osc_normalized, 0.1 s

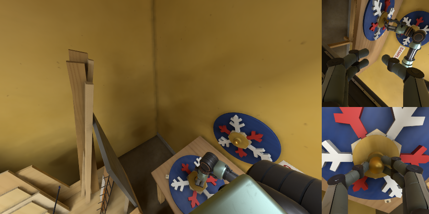R 241 -358 909, 0 0 -100, -69 72 0, 21, tips 0 -19 145, 12 19 146, -12 19 146. L 154 35 1089, -4 -85 -53, 34 -51 79, 25, tips 0 21 145, 12 -20 147, -12 -20 147. Base. Head -26 39. Camera 127 -39 1690, 70 -34 -63, -44 -90 0

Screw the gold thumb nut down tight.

[-0.007, 0.001, 0.000, 0.001, 0.001, -0.334, 0.90, 0.000, 0.000, 0.000, 0.000, 0.000, 0.000, 0.000, 0.000, 0.000, 0.000, 0.000, 0.000, 0.000, 0.000, 0.000, 0.60, 0.000, 0.000, 0.000, 0.000, 0.000, 0.000, 0.000, 0.000, 0.000, 0.000, 0.000, 0.000, 0.000, 0.000]
